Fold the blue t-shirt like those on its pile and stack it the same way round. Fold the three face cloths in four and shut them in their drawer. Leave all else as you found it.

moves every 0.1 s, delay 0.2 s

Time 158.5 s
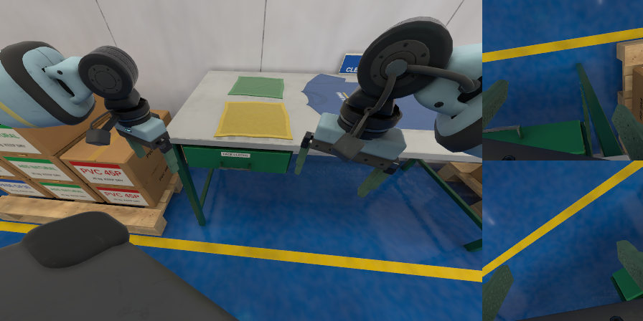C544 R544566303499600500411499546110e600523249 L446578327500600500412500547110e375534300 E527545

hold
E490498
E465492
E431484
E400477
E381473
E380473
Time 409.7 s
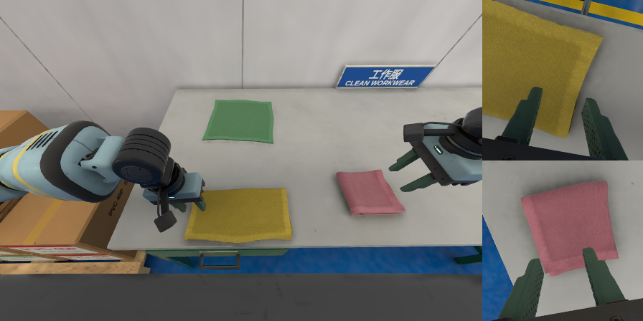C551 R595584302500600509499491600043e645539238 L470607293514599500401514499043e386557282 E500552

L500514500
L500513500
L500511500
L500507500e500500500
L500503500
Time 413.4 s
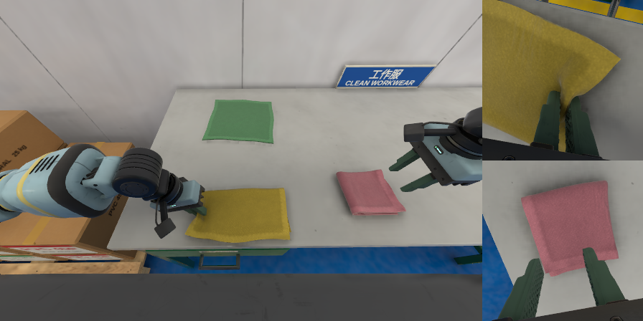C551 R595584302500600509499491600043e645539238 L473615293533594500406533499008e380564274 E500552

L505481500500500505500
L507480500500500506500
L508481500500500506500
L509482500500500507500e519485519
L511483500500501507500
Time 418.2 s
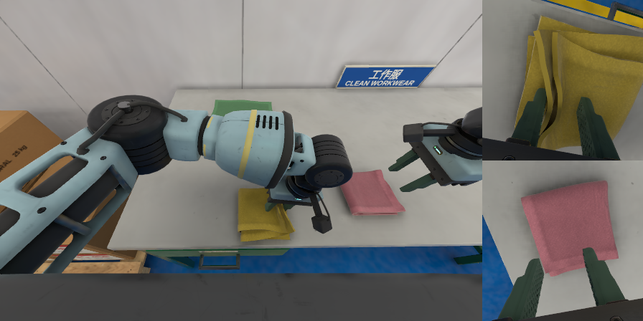C551 R595584302500600509499491600043e645538238 L524609294476597500403476499032e461545298 E500552

R500499506 L513485500500500493500
R499500509 L511482501500502492500e494490502
R497502514 L503477506499506492500e486487504
R495504519 L495474512499509493500
R493506523 L488477517499511494500
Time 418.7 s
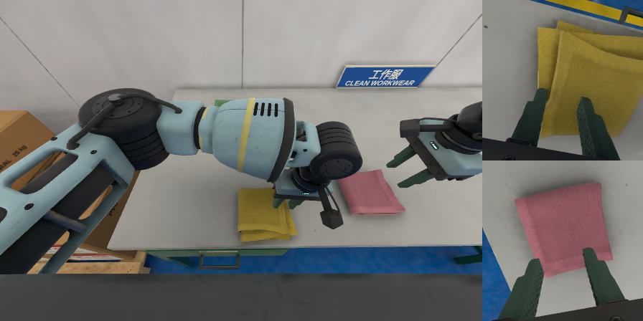C551 R595584306500600509499491600043e644538240 L529602294486599500401486502032e460542299 E500552

R491507524 L486484519499511495500
R491506523500501500500 L485492520499512497500
R490506521 L485497519500514500500
R489506520500501500500 L485500519501515501500
R488505520501502499497e490497519 L485500520501515500500
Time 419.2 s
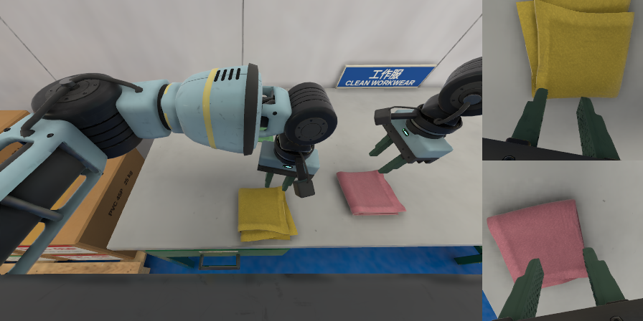C551 R591586318500600509500491600043e640539251 L522593304495600500403495523032e449538301 E500552

R487505520 L484501520500514500500
R486505520500501500500 L483501520500514500500
R486506519500501500500 L483501520501514500500
R485505519500502500500 L484500521501514500500
R483505519 L484501521501514501500
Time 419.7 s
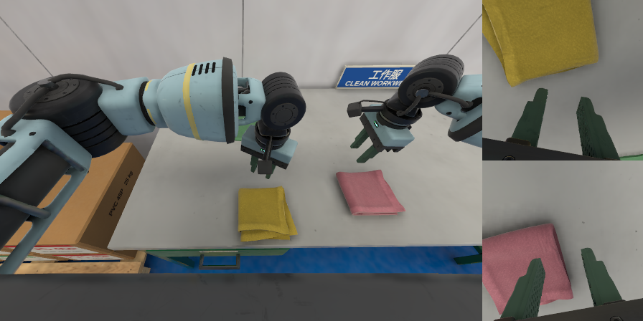C551 R583590329501600509502491600040e632539265 L513594316495600503414494551032e439538302 E500552

R483506519500501500500 L483501522501514501503
R482506519501501500500 L482502522500515500500e485497499
R481505519501502500500 L482502522500515500500
R479505518 L482501522501514500500
R479505518500501500500 L482502523501514500500
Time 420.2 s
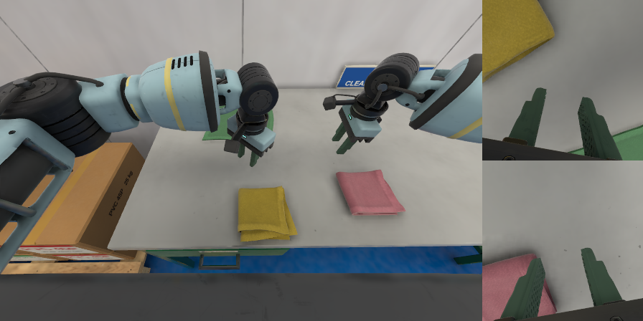C551 R574593339501600509505491600040e625540274 L504595326496600504429494570035e434538301 E500552

R478505518500501500500 L481503524500514500500
R477505517500502500500 L480503524500515500500
R476506517 L480503524501515500500
R475506517501501500500 L480503525501514500500
R474505517501501500500e475499516 L479504525501514500500
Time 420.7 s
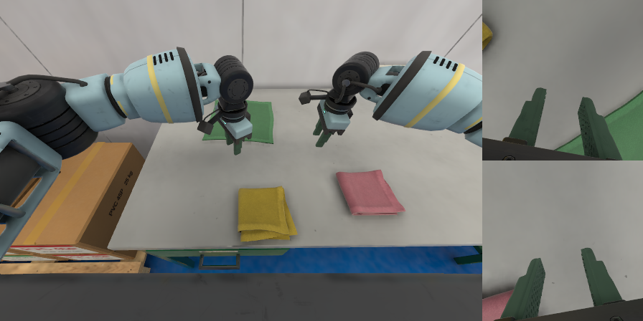C551 R562596348501600508508492599040e614542284 L494596339497600506451493587035e427539301 E500552

R473505516 L479505526501514500500e493500499
R472504516500502500500 L479505526501515500500
R471505516 L478504527501515501503
R470506515500501500500 L477508527501514501500
R470505515501501500500 L478507528501514500500
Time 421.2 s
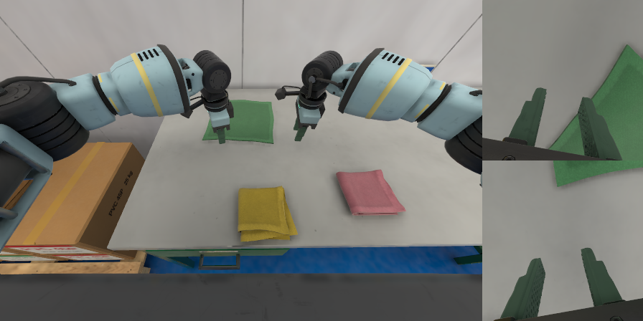C551 R548598357501600508511492599040e600542293 L482598353499600508476492597037e423540300 E500552

R471504514 L479507526501513500500
R473504512501501500500 L481507523501512500500
R478504509 L484506519501510500500
R484503507500501500500 L488504514500507500500
R491501504 L494502507
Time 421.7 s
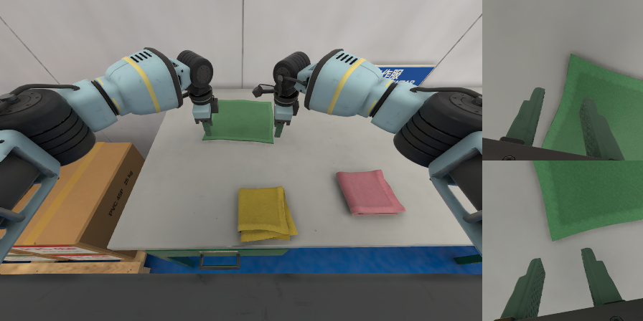C551 R532601364501600509512491599040e582543299 L471602366500600509499491600038e424543300 E500552

R497500501
hold
hold
R501503500 L500503501
R501506500 L499506501
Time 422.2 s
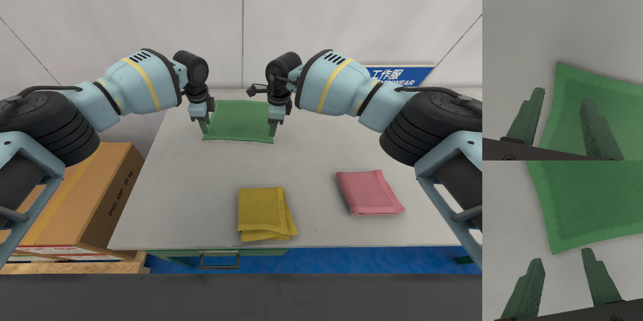C551 R529602366501600509513491599040e576544300 L469603369501600508504492600038e425544301 E500552

R501509500 L499509501501499500500
R500511500 L498510501
R500513499 L498512500500498501500
R500513499 L498513500500498501500
R501514500 L499514501500498500500
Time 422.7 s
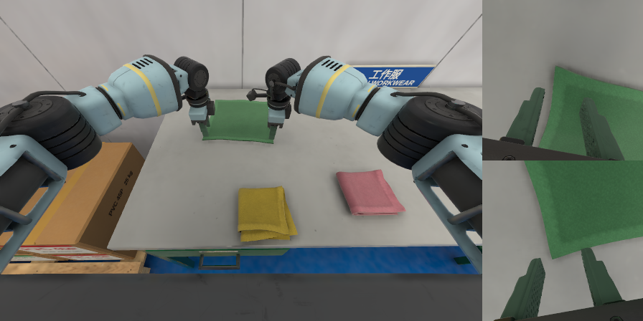C551 R529606366501600509513491599040e576546300 L468607369500600509503491600038e425546300 E500552

R501514500 L499514501500498500500
R500513500 L500513500e502503500
R500512500 L500512500
R500510500 L500509500
R500507500 L500507500
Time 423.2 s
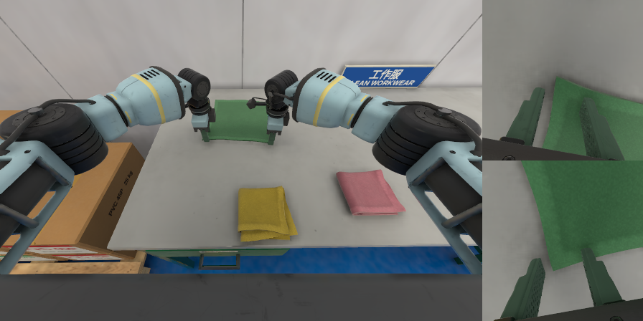C551 R529613365501600509513491599040e576549299 L468614370499600509500491600038e426549300 E500552

hold
hold
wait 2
R500503501501500500494 L500501501501500500496
R500503502501500500491 L500501502501500500492
R500503502502500500500 L500501502501500500500
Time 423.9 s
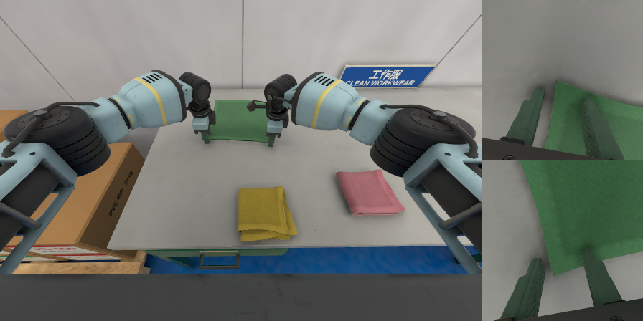C551 R529615366501600509513491599040e575551299 L468616370499600509500491600038e427550300 E500552

R500502503502500500495 L500501503501500500496
R500502504 L500501503
R500502504502501499496 L500501503502500500496
R501502504 L500501503
R501502503503500500495 L500501503502500500496
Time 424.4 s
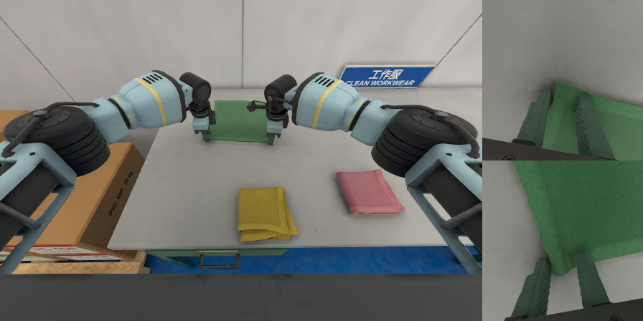C551 R529615366501599511513489599026e576551300 L468616371499599511500489599026e427550301 E500552

R501502504503500500500 L500501503502500500500
R500502503503500500497 L500501502503500500495
R500502503503500499500 L500501502503500499500
R500502503504500499495 L500501503503500500497
R501502504504500499500 L500501503504500500500
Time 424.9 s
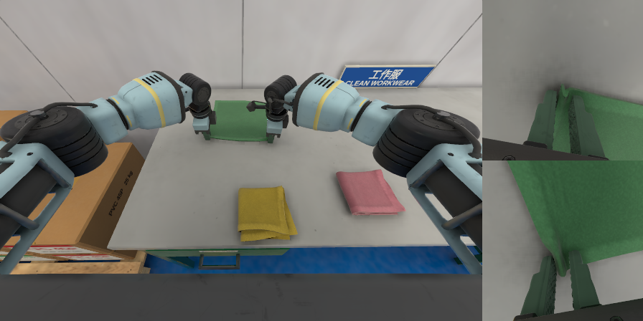C551 R530615367502599515513485598016e577551299 L468616372499599515500485599015e425550300 E500552

R501502503505500500497 L500501503505500500497
R501503503506500500500 L499501503506500500500
R500503503506500499500 L499501503506500500497
hold
L500502501501500500504
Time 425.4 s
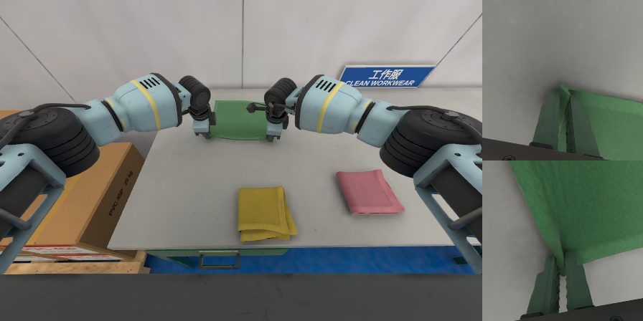C551 R530615368502597523513477597008e580550299 L468616373499597523500477597009e421550300 E500552

hold
R501503502501500500495 L500502501500500500495
hold
hold
R500503501
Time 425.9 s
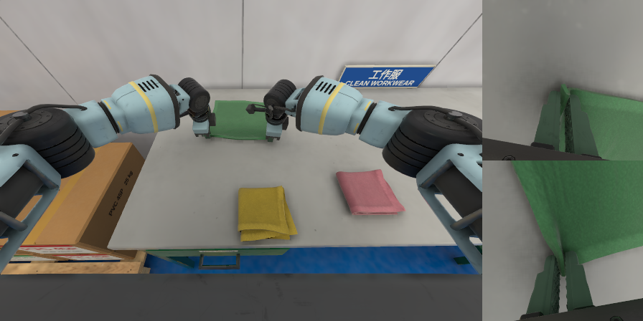C551 R530615368503597525512474596008e581550299 L468616373500596527500473596004e420550299 E500552

hold
hold
R500498502 L500497500
R500493504499498500500 L500491500
R500486504499496500500 L500485499
R500481504500496500500 L500481498
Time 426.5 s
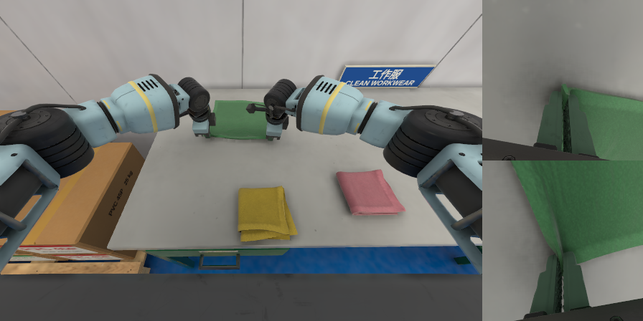C551 R530614369503596526512474596004e581550298 L468615373500596527500473596004e420550299 E500552

R500477504501496500500 L500477497
R500476503500495500500 L500475497e496484500
R500475502500494500500 L500476497
R500474502500494500500 L500475497
R500475500 L500475496499500500500
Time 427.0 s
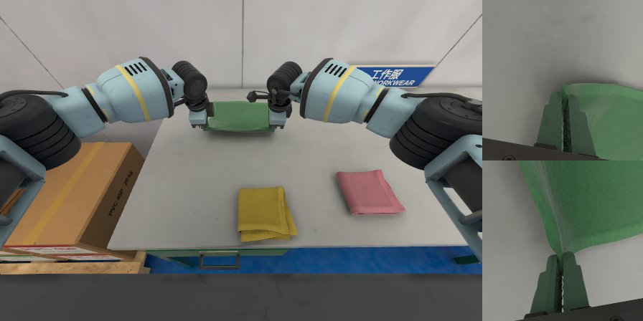C551 R530603371501596526504474596004e581545299 L468604372500596527500473596004e417544299 E500552

R500475499 L500475495
R500476497 L500475495
R500475496 L500476495
R500475496 L500476495
R500475495 L500475495e498483498
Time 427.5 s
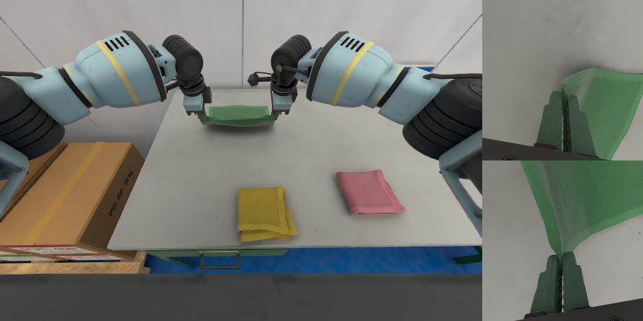C551 R530589370500596526500474596004e582539299 L468590369500596526500474596004e415538298 E500552

R500476493 L500475494e498483498
R500475493 L500475494
R500477492 L500477493
R500476492 L500476493
R501476492 L500476493
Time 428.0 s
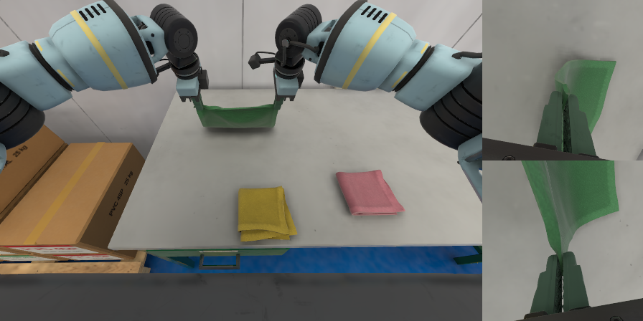C551 R530576367500596526500474596004e584532298 L468577366500597526500474597004e414531298 E500552

R500476492 L499476492
R500476491 L500476491
R500475491 L500476491
R500474490 L500474490
R500473489 L500472489e497483494
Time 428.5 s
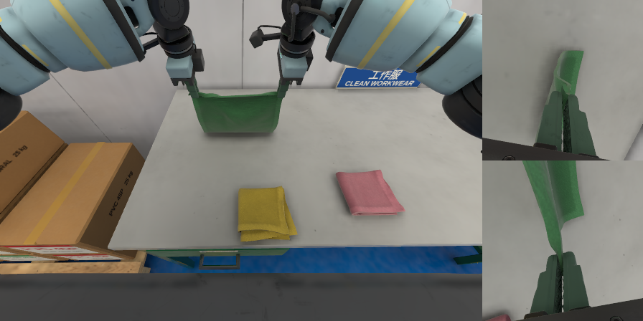C551 R530563362500596526500474596004e586526296 L468564362500597526500474597004e412525296 E500552

R500473488 L500473488
R501474487 L500475486
R501478486e505485494 L500478486
R500483485 L500483485
R500489484 L500489484
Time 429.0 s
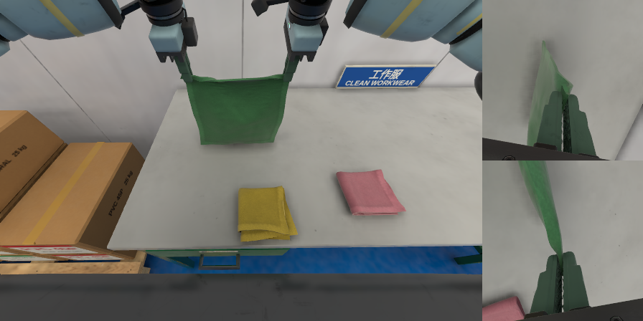C551 R530548356500596526500474596004e587518294 L468549355500596526500474596004e411517293 E500552

R500495483499499500500 L500494483
R500498481 L500499481499500501500
R500499479498500500500 L500500479498500501500
R501500477 L500500477498500500500
R501500476498500499500 L500500476498500500500
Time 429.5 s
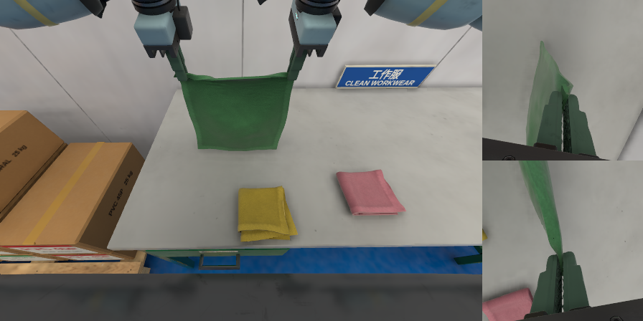C551 R530544345500597525499475597004e592515291 L468545345499597525500475597004e406514291 E500552

R501501474 L500501474498500500500e490497494
R501500473498500500500 L500501473498500500500e490495493
R500500474 L500500474
R500500476498500500500 L500500476498500500500
R500501480 L499500480
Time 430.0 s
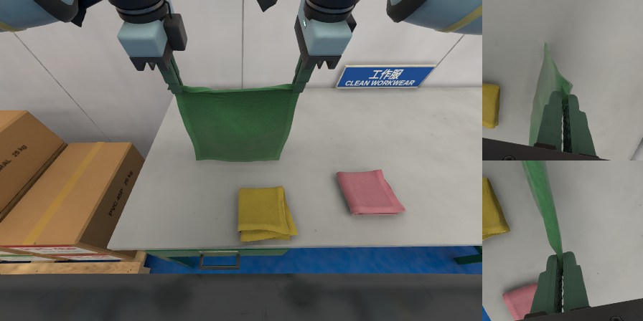C551 R530544333500597523500477597004e597514289 L468545332500597523500477597004e402513288 E500552

R501500485 L500500485
R501500492499500500500 L500500492
hold
hold
hold
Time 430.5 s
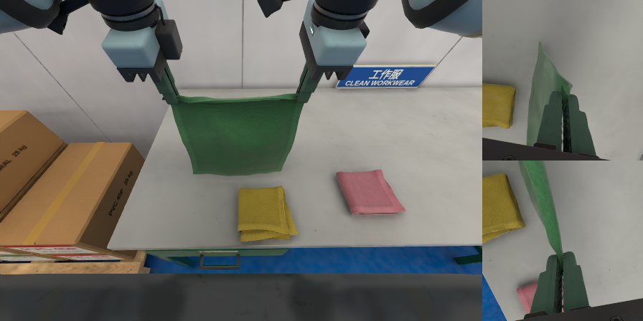C551 R530544325500598521500479598004e600514288 L468545324500598522500478598004e399513286 E500552

hold
hold
R500504500499499500500 L500505500499500500500
R500509500498499500500 L500509500498500500500
R500514501497500500500 L500514501497499500500
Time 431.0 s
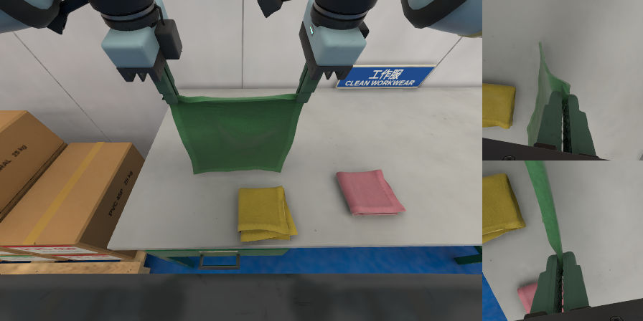C551 R530545325500598521499479598004e600514288 L468546324500598521500479598004e399513287 E500552

R500516502497500500500 L500516502497499500500
R500518504498500500500 L500518504497500500500
R500519507498500500500 L500519507
R500519511498500500500 L500518511498500500500
R500518514498500500500 L500518514498500500500
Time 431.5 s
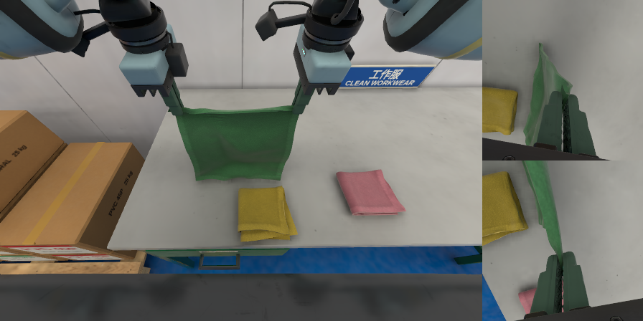C551 R530553326500599517499483599004e600518289 L468554326500599517499483599004e399517288 E500552

R500517514498500500500 L500517514498500500500
R500516514e495505503 L500516514498500500500e504505504
R500515514499500499500 L500515515
R500514515499500500500 L500514515499500500500
R500515516498500500500 L499515516498500500500
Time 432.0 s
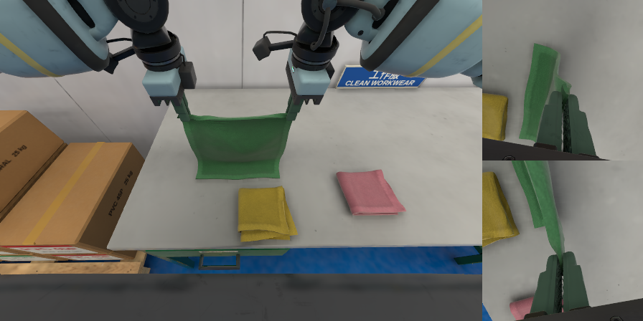C551 R530562333500599514499486599004e598523291 L468563333500599514500486599004e401521290 E500552

R500515516 L500514517
R500514517499500500500 L500514517499500500500
R500513517499500500500 L499514516499500500500
R499514517498500500500 L500513517499500500500
R500514517 L500514517498500500500
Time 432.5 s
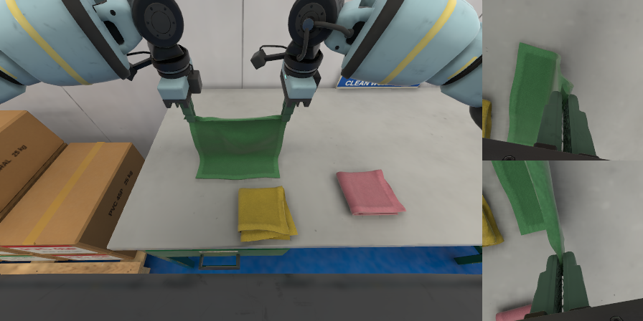C551 R530570342500599511500489599004e595527294 L468571342499599511500489599004e404526293 E500552

R500514517499499500500 L500514517
R500513516 L500514517
R500513516499500500500 L500514516499500500500
R500514516 L500513516
R500515517499500500500 L500513517499500500500
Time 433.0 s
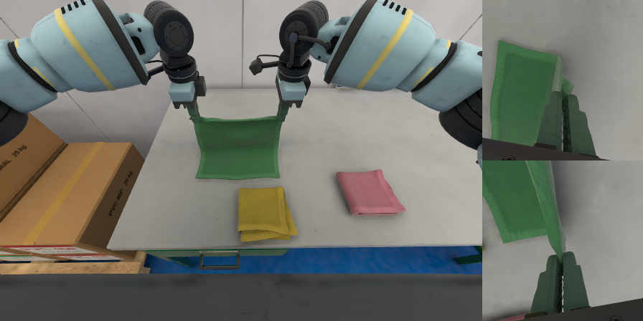C551 R530577351500600509499491600004e589531296 L468579351499600509500491600004e409530296 E500552

R500514517499500500500 L500514517e512504504
R500513517 L500514517499500500500
R499513516499500500500 L500513517
R499512515 L500512515
R500511514 L499511513499500500500
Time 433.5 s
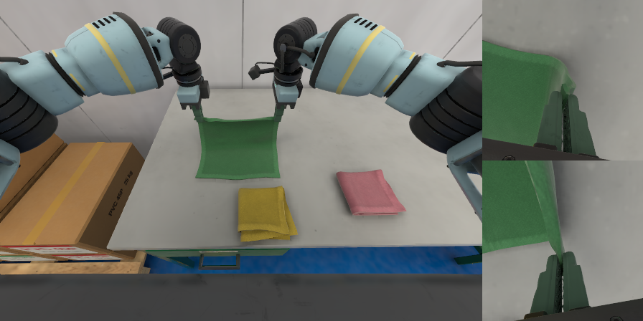C551 R530586361500600506499494600004e580536299 L468587361500600507500493600004e418534299 E500552

R500509511 L499509511
R500507508499500500500 L500507508
L500503504
R500501501 L500501501
hold
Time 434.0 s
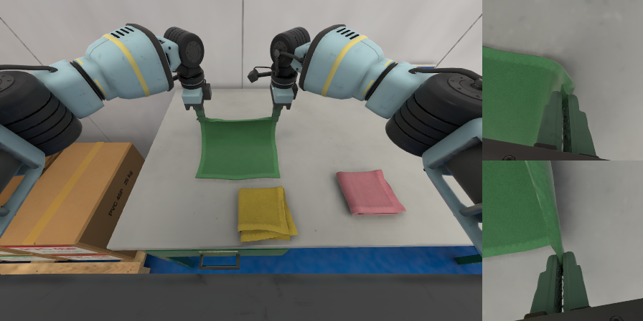C551 R530590366500600505499495600004e575538300 L468591366500600506500494600004e422537300 E500552

L500500500
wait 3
R500499496 L500499496
R500499491501500500500 L500499492
R500499487 L500499488
R501499485 L500499485501500500500
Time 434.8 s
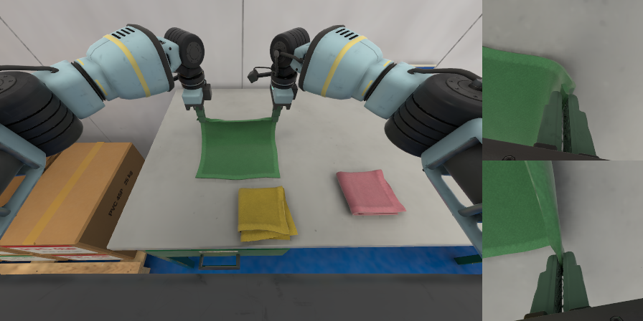C551 R530590365500600506499494600004e577538300 L468591365499600506500494600004e421537300 E500552

R501499482501500500500 L500499482
R500500481 L500499481501500500500e483496495
R500500480501500500500 L500500481
R500500481 L500500482501500500500
R500502482501500500500 L500503482501500500500
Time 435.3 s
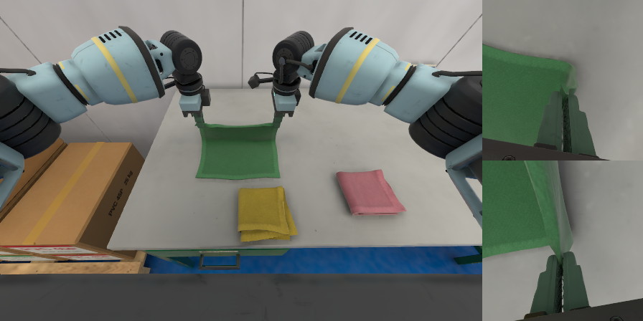C551 R530590357500600508499492600004e585538298 L468590357500600508500492600004e414536298 E500552

R500504482502500500500 L500504483502500500500
R501507482503500500500 L500507483503500500500
R500510483503500500500 L500510483503500500500
R500512484503500500500 L500512483502500500500
R500514484502500500500e510502496 L500513485502500500500
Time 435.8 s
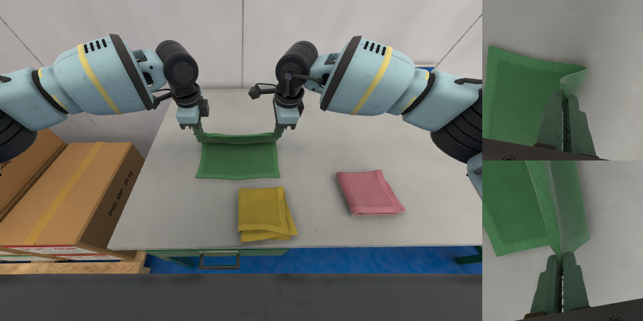C551 R530591348500599512499488599004e593538295 L468592348500599512500488599004e406537295 E500552

R500514485502500500500 L500514486503500500500
R500513486503500500500 L500514486503500500500e490502495
R500514486503500500500 L500514486503500500500
R499513487503500500500 L500513487503499500500
R500514487504500500500 L501515488503499500500
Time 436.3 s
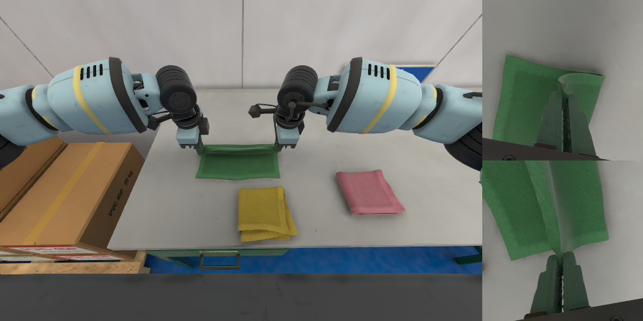C551 R530598339500598517500483598004e599540293 L468599340500598518500482598004e401539293 E500552

R500515488504500500500 L500515489504500500500
R500515490503500500500 L500515490504500500500
R500513492503500500500 L500513491503500500500
R500511493 L500511493502500500500
R500508495502500500500 L500508495502500500500
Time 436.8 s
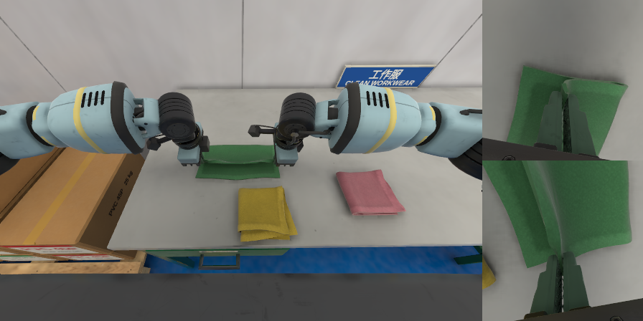C551 R529607332500597524500476597004e602545291 L468608333500597524499476597004e397544291 E500552

R499504497 L500505498
L500502499
R500500500
hold
hold
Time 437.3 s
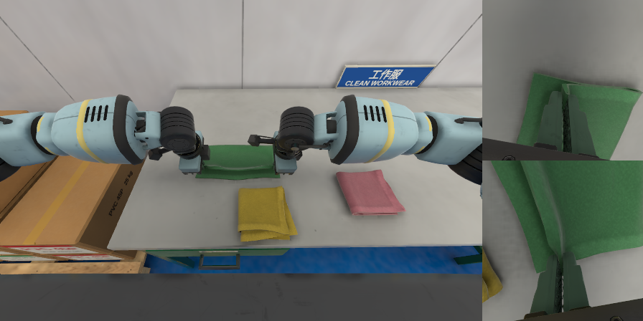C551 R529610330500597526500474597004e602546291 L468611331500596526499474596004e397545291 E500552

hold
R500500499499500500510 L500500498499500500510
R500500497498500500517 L500500497498500500517
R500501495497500500500 L500500496497500500500
R500501495497500500510 L500500495497500500510
R500500495497500500500 L500500495497500500500
R500500495497500500511 L500500495497500500511
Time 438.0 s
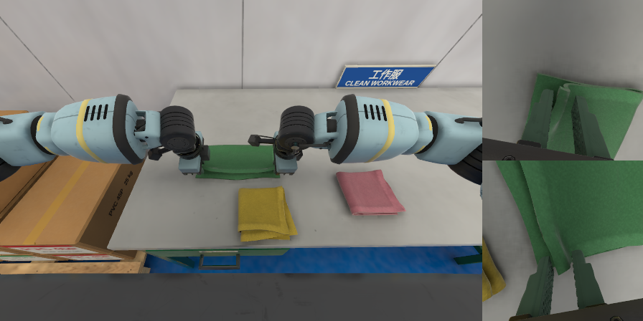C551 R529610329500597523500477597021e602546291 L468611330500597524500476597021e397545291 E500552

R500500495497500500500 L500500495497500500500
R500500496497500500500 L500500496497500500500
hold
R500500499 L500500499
hold
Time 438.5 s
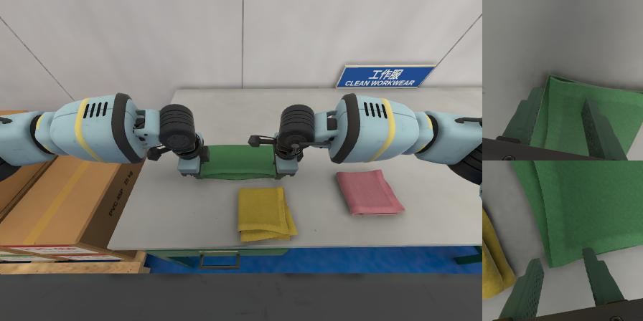C551 R529610327500598518500482598042e602546291 L468611327500598518499482598042e397545291 E500552

hold
R500493499499500500500 L500493499499499500500
R500485498497500500500 L500485498497497500500
R501478497496500500500 L500477497496496499500e501486501
R502475497495500500500 L500475496495495499500
R502478497495500500500 L500481497495491499500
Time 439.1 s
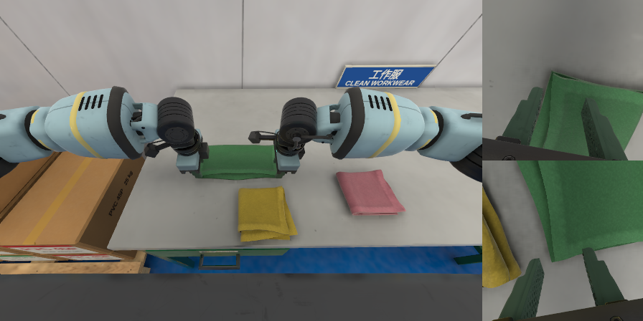C551 R530604326500599514500486599042e603544291 L468605326500599514496486599042e397542291 E500552

R503483496 L500491499496488498500
R504488496498500500500 L500498500497487498500
R506489496 L500499499497486498500
R508490496 L501500500498485498500
R509491496 L500500501498485498500
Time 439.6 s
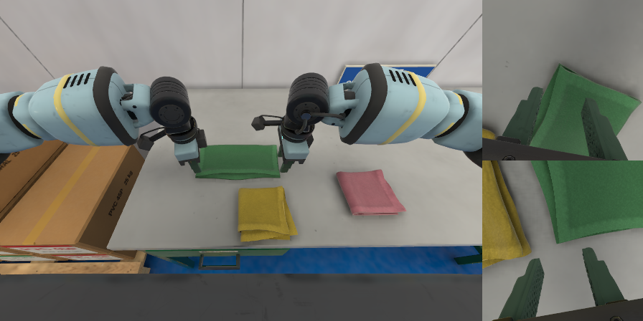C551 R532595323500600509499491600042e604540290 L468600325501600507475493596042e397540291 E500552

R511492495e509491494 L500500501498485498500
R513492495e510491493 L500500501498485499500
R514492495e512496492 L501500502498485499500
R516494495 L500501502498485498500
R517493495 L500500503498485498500
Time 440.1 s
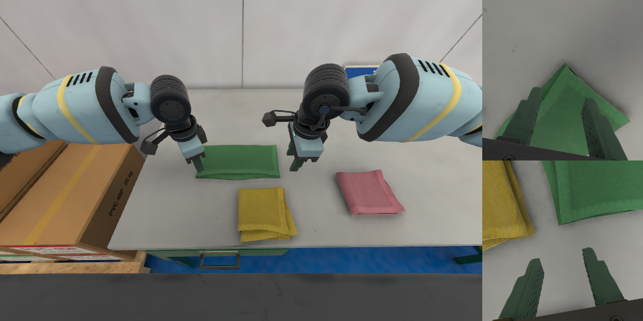C551 R538591321500600509499491600042e610537287 L468600326502600504448498585042e397541291 E500552

R519493495 L500500503498485498500
R521494494 L500500503498485498500
R522495494 L500500504499485498500
R524495494 L500500504499485498500e500498500
R525495494 L500501505498485498500
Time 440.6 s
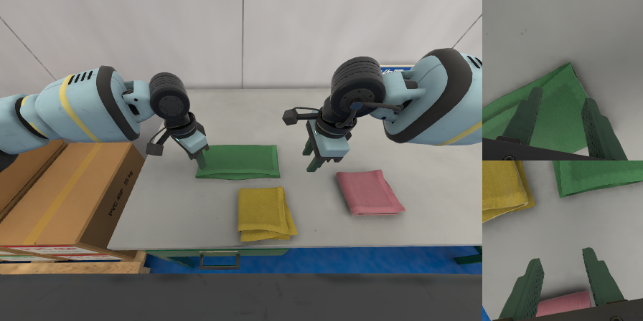C551 R547588318500600509499491600042e617536281 L468600327505600502428502569042e397542291 E500552

R527496493 L500500506498485498500
R528496493 L501501506498485498500
R530497493 L501500506498485498500
R531497493 L500500507498485498500
R532498492 L500500508498485498500
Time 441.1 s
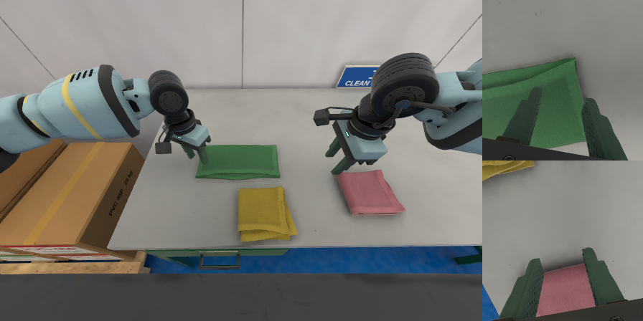C551 R562585315500600509499491600042e628536271 L468600330508600500411507546042e397542291 E500552

R534498492e519499471 L500501508498485498500
R536498492e518498469 L500501508499485498500
R536498492 L500501509499485499500
R535499492 L500500510498486499500
R532500493 L500501509498488498500
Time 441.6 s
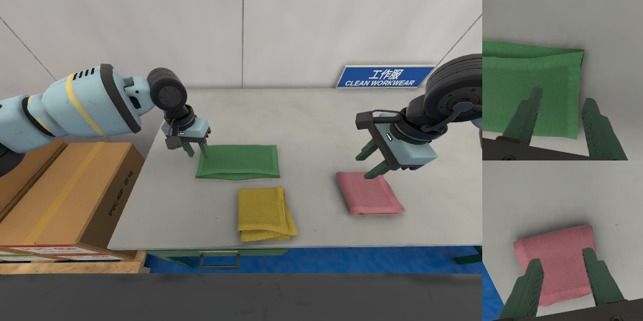C551 R580584311500600509499491600042e638537256 L468601334512599500402511519042e398544291 E500552

R526500494 L500500508499490498500
R519500496 L500500506499492499500
R511500498 L500500503
hold
hold
